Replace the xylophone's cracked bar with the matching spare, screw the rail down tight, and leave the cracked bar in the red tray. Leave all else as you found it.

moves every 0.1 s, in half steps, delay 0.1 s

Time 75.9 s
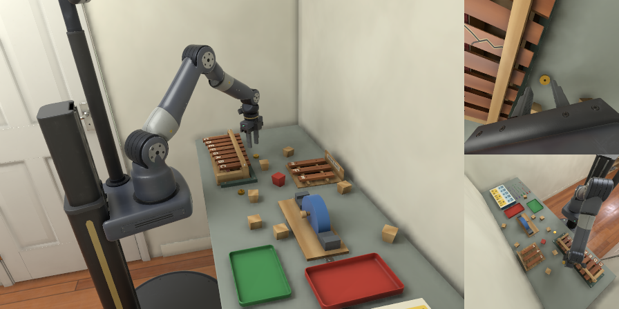C527 R509666598500600500568500573039e466556548

R455478500500538500500
R449490501500538500500
R447496503500538500500
R451500502500538500500
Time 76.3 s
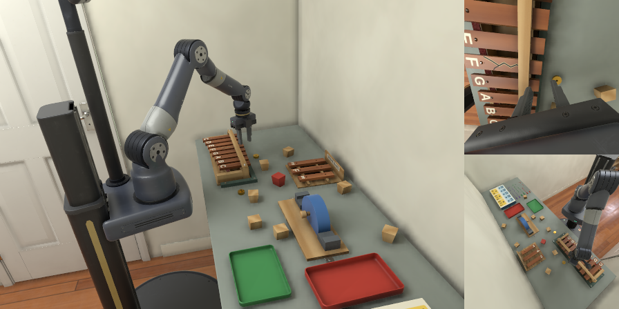C527 R499663598500600500587500550039e460550547

R457502501502538500500
R470506499502536500500
R480510499500534500500
R490516498500520500500
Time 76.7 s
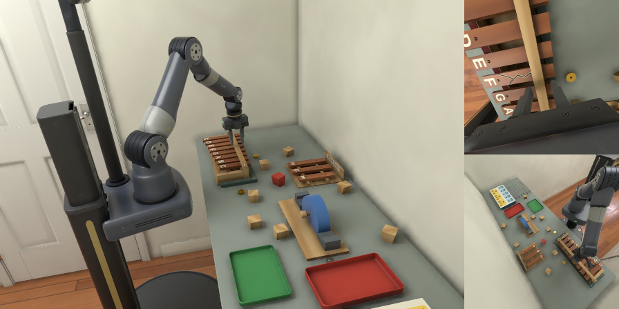C527 R491664599500600500597500524039e456548547

R494518497
R498516498
R500510500500500500500
R500504498
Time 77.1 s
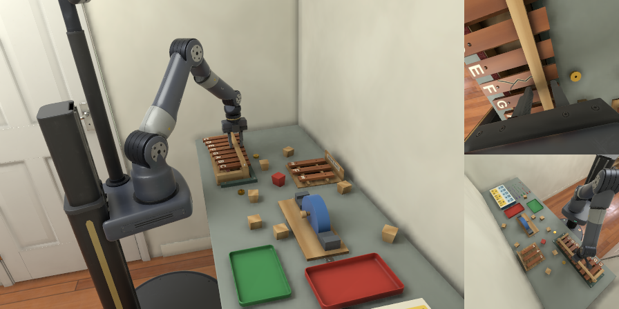C527 R490668599500600500598500518039e456550549

hold
R500500498500500500474
R500500498
hold
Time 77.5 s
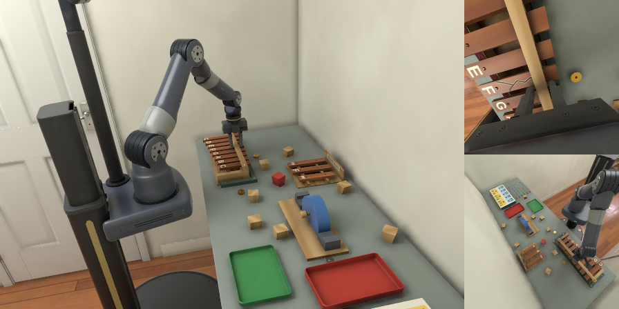C527 R490668599500600500598500518028e456550549

hold
hold
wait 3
R498492498
R498484498
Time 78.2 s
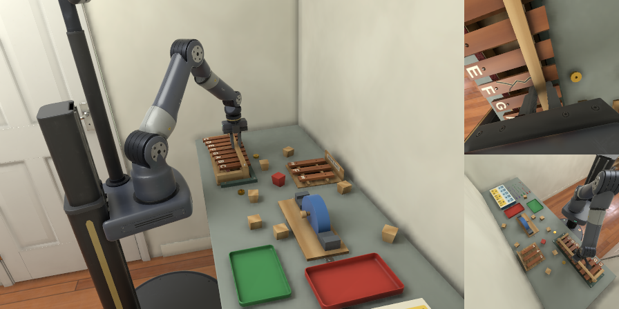C527 R490668599500600500598500518021e456550549

R498476498
R500472498
R500472498
R502474500
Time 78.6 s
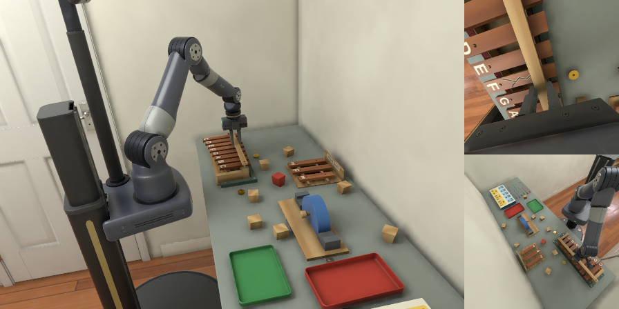C527 R490664599500600500598500518021e455548548

R518482513500498500500
R536492528500496500500
R557500548502492500500
R569502561502488500500
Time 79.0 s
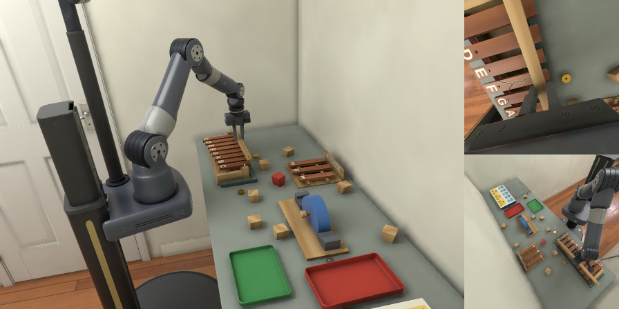C527 R496661604500600500598500520021e456549548

R575508562500486500500
R569520559500486500500
R557542548502486498500
R544560538502486498500
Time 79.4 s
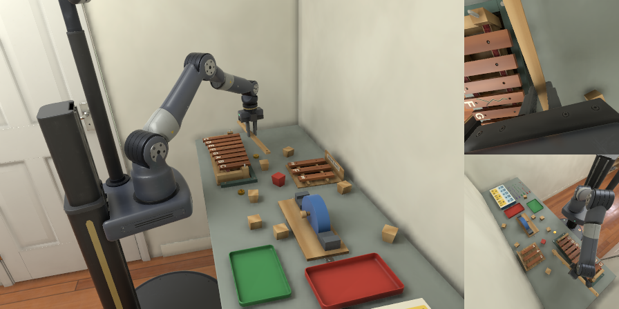C527 R511664618499600499595501530021e465564557

R527566521502490498500
R511562508500494500500
R502546500
R500534498
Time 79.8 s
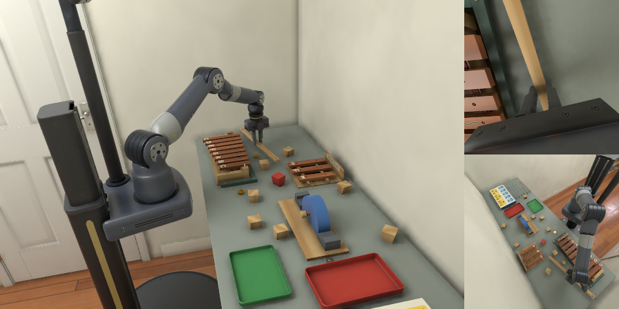C527 R516678622499600499593501537021e471579562

R500522498502500498500
R498512498
R498504498
R498502498500500500515
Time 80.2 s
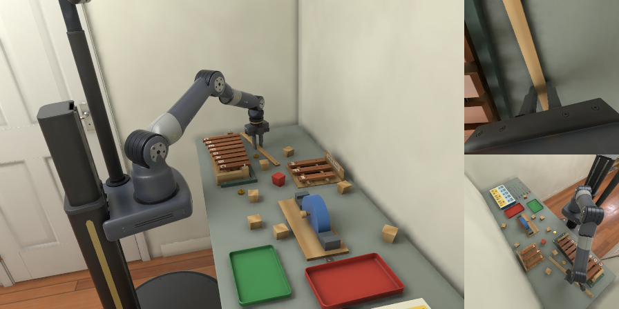C527 R516683622500600500593500537021e472582563

hold
hold
hold
hold
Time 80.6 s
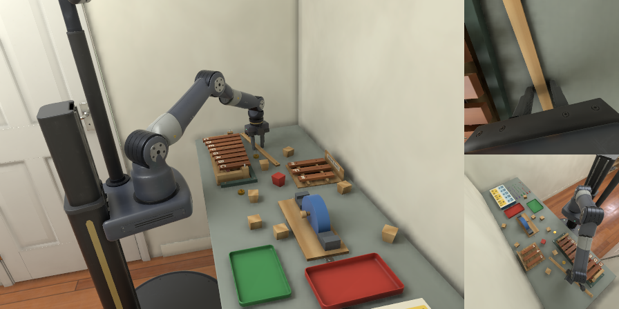C527 R516683622500600500593500537036e472582564

hold
R498490498
R498480498
R500470498
R498464498500502500497
R495452495500516500500
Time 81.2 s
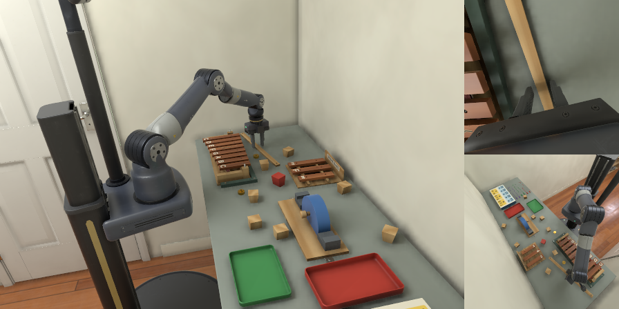C527 R516680622500600500593500537036e471580563

R487442492500530500500
R469440482500538500500
R446444472500540500500
R427462463500538500500
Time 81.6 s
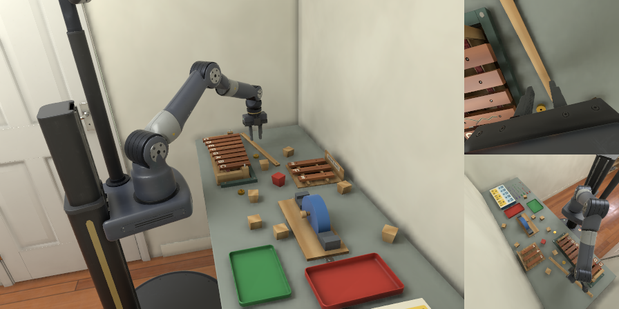C527 R513669620500600500598500518033e468571560

R418482457500538500500
R415492453500538500500
R414496455500538500500
R414500455500538500500
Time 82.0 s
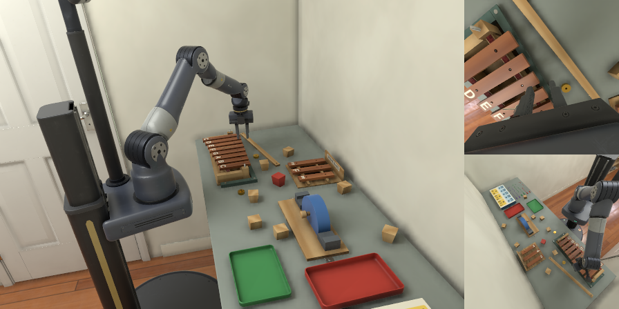C527 R496664612500600500599500489033e458556554

R424502460500538500500
R445506468500538502500
R463510477500542502500
R482508489500556500500
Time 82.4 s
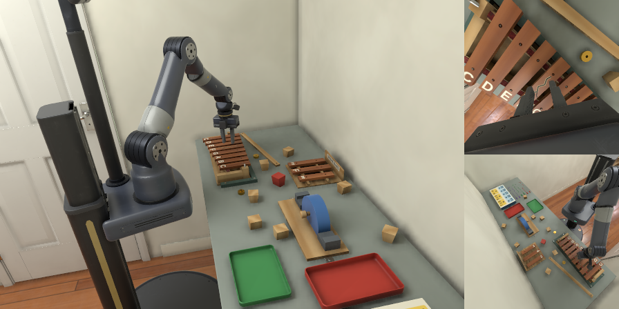C527 R480665604501600500592500461033e450548550

R494500497500570500500
R500498498500578500500
R502498498500580500500
R500498498500578500500
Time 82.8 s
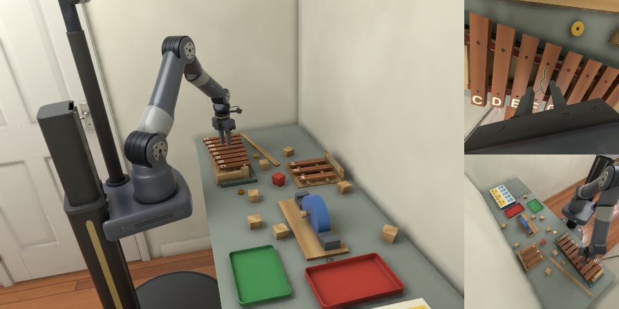C527 R478666602500600500563500422033e449547550

R500500498500572500500
R498502498500546500500
R498502498
hold
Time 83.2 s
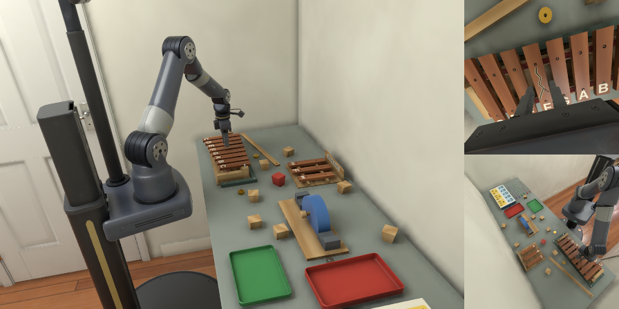C527 R478666603500600500519500402033e449547550

hold
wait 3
R500504498500502500500
R502510500
R500516500
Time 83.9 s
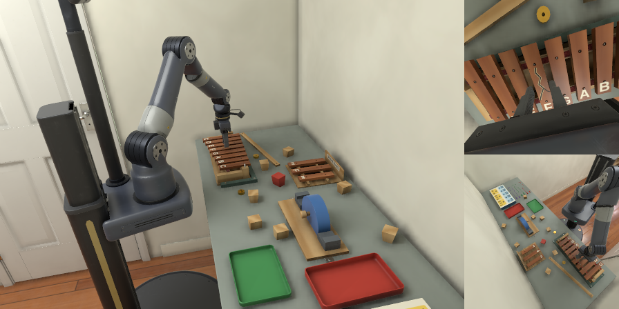C527 R478667602500600500517500401033e450548550

R500520498
R500516498
R500510498
R498504498
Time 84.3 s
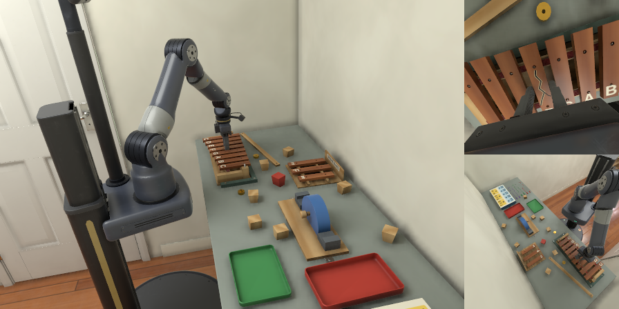C527 R478671603500600500517500401033e451550552

hold
hold
R500500498502500500488
hold
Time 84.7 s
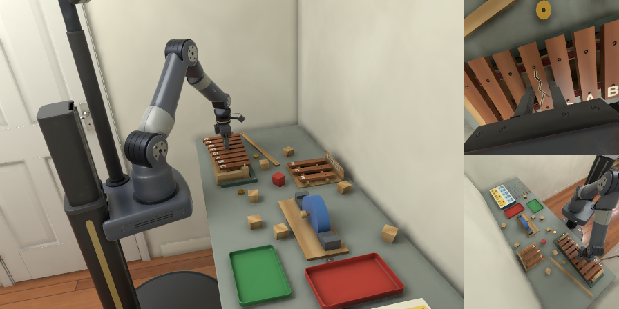C527 R478671603500600500517500401033e451550553

hold
hold
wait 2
R498492498
R498486498
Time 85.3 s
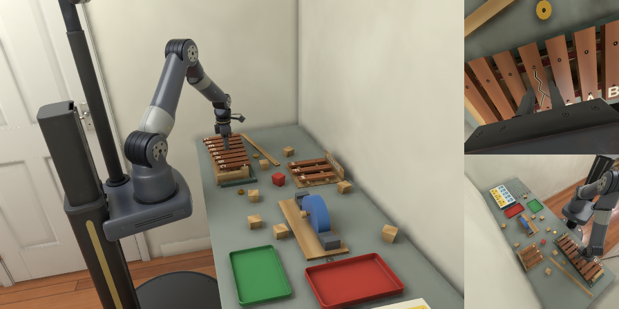C527 R478671603500600500517500401029e451550553

R500476498
R500470498
R500466498
R500464498
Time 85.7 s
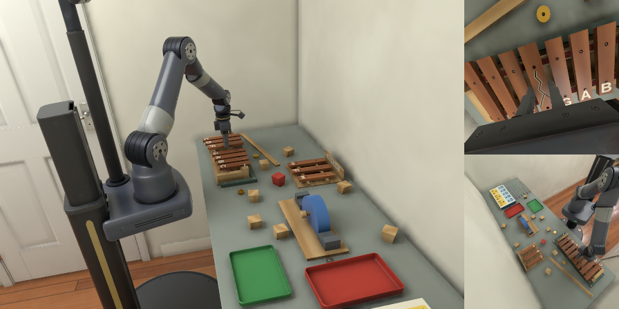C527 R478666603500600501517501401029e450548551

R501452492
R505440481
R518440456
R528450432
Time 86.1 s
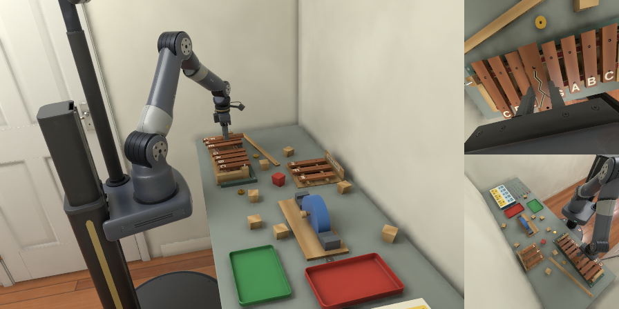C527 R479655600500600501517501401029e448543545

R537468413
R541486402
R542498400
R542500398
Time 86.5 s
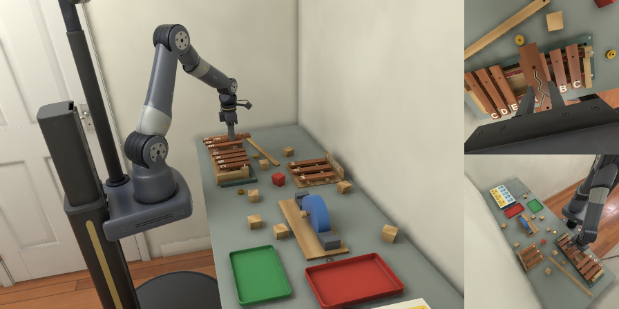C527 R488650581500600501517501401029e448536533

R542498400
R542498400
R544498398
R544500398
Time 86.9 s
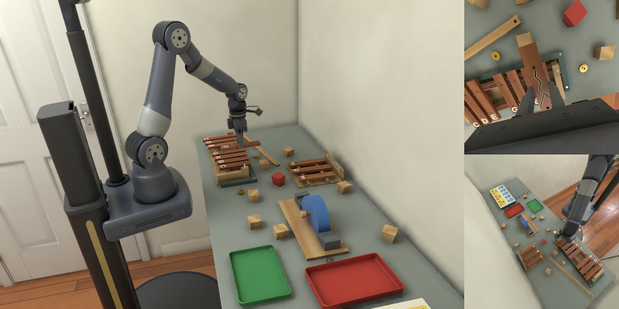C527 R497650559500600501517501401029e450533522

R542500400498498500500
R542500398
R541498402
R544498400
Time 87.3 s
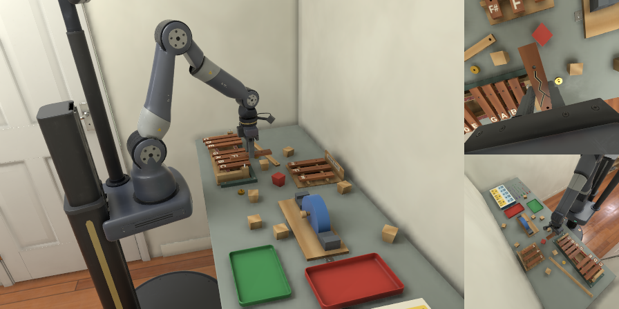C527 R507650537500600500518501402029e453531513

R543500402
R542500400
R541500402
R544500400500498500500
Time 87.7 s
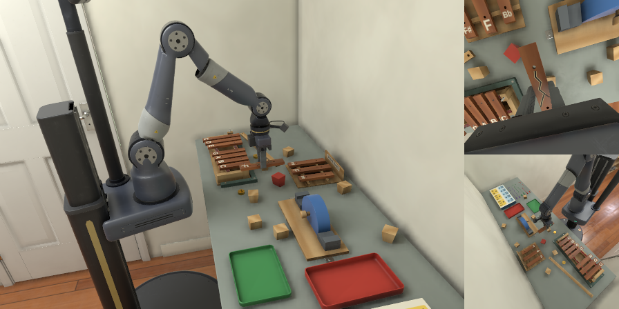C527 R517650515500600500518500402029e457532505

R543500402
R544498400
R544498400
R544500400
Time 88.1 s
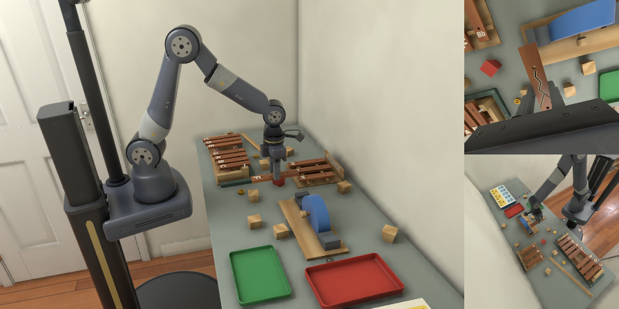C527 R526650494500600501519501402029e463534496

R544500400
R544500400
R542500400
R542500400
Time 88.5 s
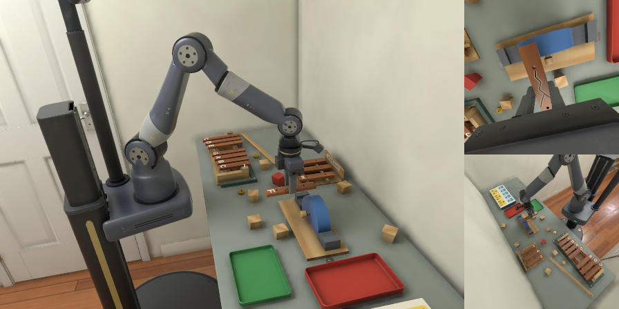C527 R536650472500600501519501402029e470539486

R541498402498498500500
R543498402
R543500402
R542500400
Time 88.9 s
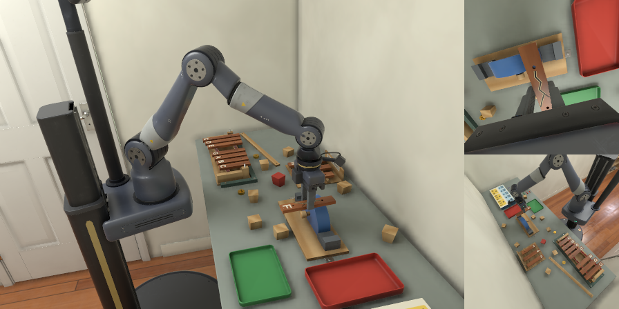C527 R546650450500600500520500402029e477547476

R541500402500500498500
R543502402
R541510406
R538520409
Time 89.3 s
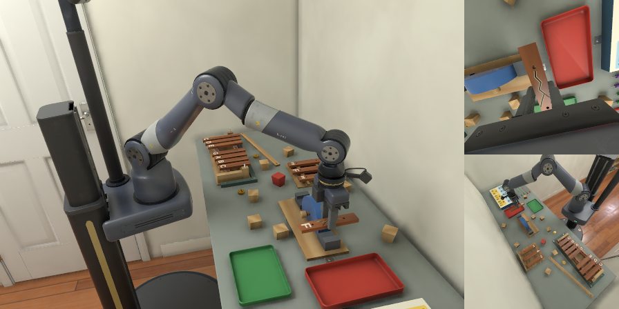C527 R555651428500600501520501402029e484559464

R531542424
R524560445
R513556472
R504544489
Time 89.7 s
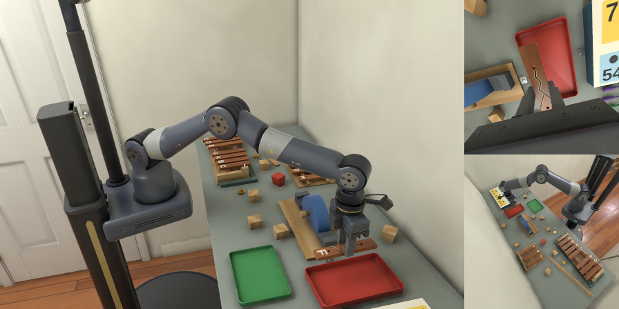C527 R562661413500600501520501402029e491577454

R500524498
R500510502
R500500502
hold
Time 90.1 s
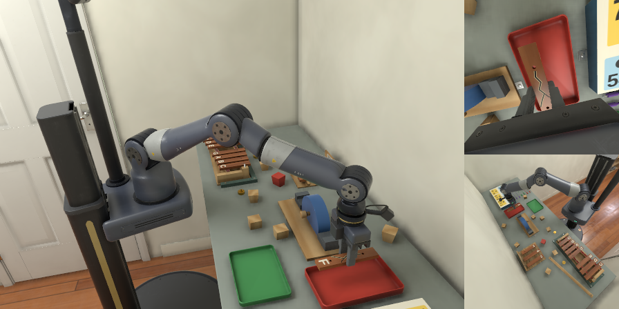C527 R562666413500600500520500402029e492582453

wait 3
R497498504
hold
R497496504
hold
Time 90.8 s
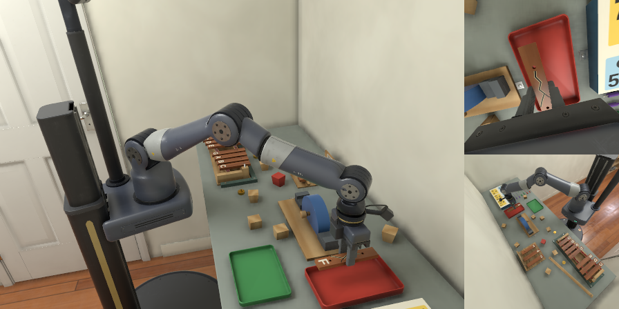C527 R562666413500600500520500402029e492582453

hold
hold
R498512498
R496528497
R496540497500502500500
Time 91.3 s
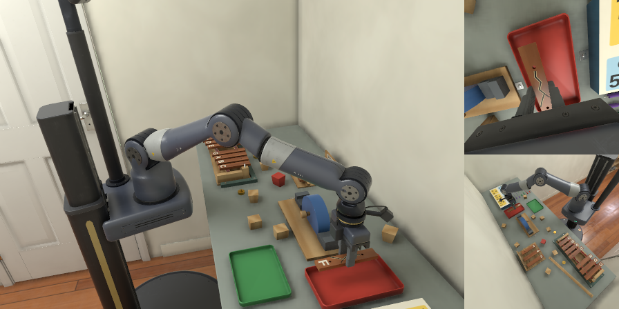C527 R562668413500600500520500402029e492582453

R496546497
R498548500
R498544502
R498530502
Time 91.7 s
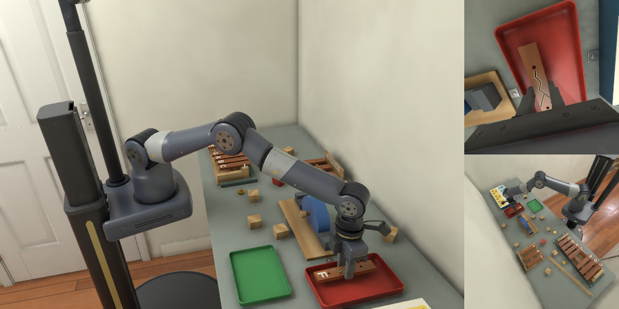C527 R562679412500600500519500402029e494588451

R498518502
R498508500
R498504500500500500513
hold
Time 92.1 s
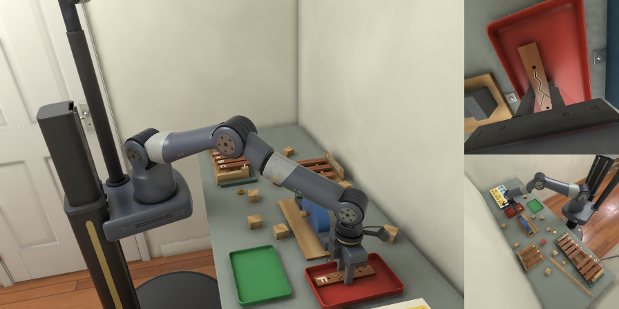C527 R562682412500600500519500402030e495590451

hold
hold
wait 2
R500488502
R500476502
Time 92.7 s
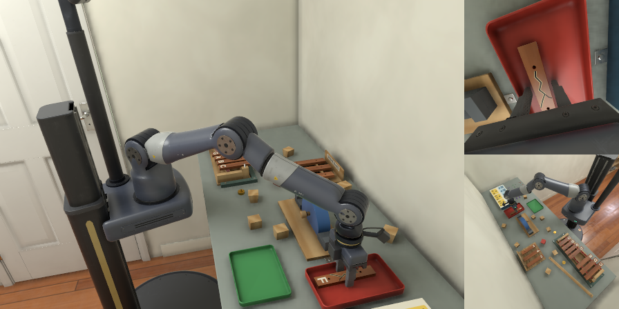C527 R562683412500600500519500402042e495591451

R498462502
R498450502500500500503
R499432506
R500416514
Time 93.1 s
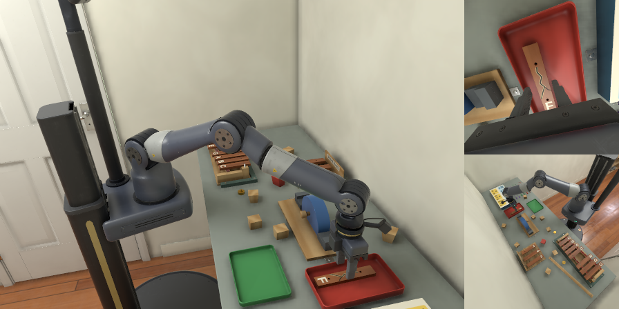C527 R562674412500600500519500402045e494587452

R500414533
R501420551
R502434573
R501450589500502500500
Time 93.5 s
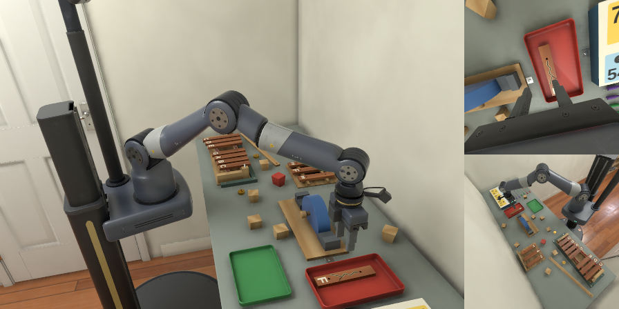C527 R562656421500600500519500402045e491574457

R503470600
R504484606
R503492610
R503496610500502500500
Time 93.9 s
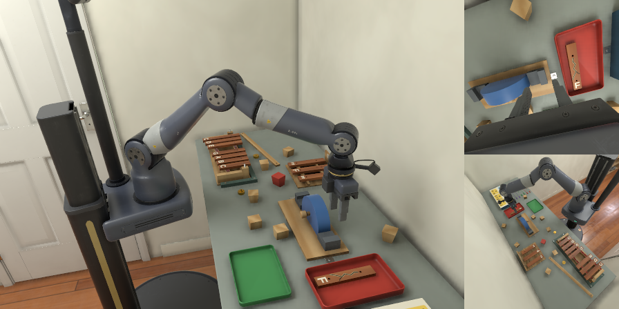C527 R563650443500600500518500402045e489563469

R503498612
R503498612
R503498612
R503498610500502500500
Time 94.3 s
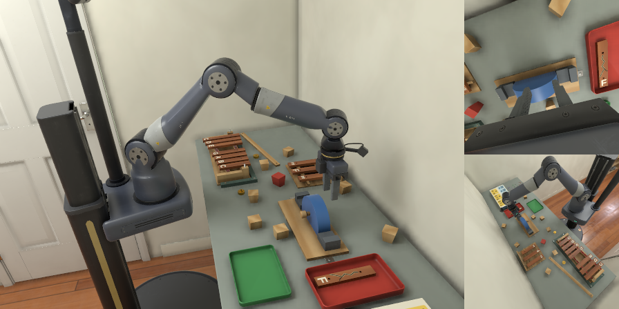C527 R564650468500600500517500401045e488557481

R504498608
R503498610
R503498612502502500500
R503498610
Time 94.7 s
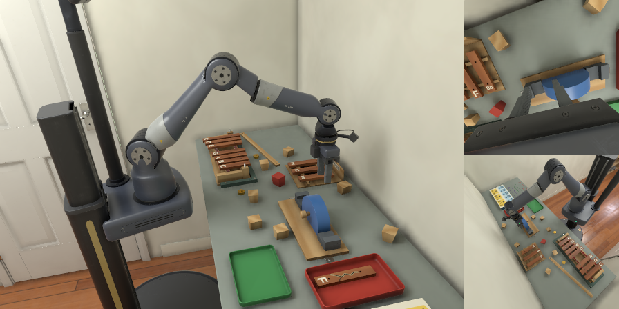C527 R565650492500600500516500401045e489556492

R504500608
R506500609
R505498612500502500500
R503498610
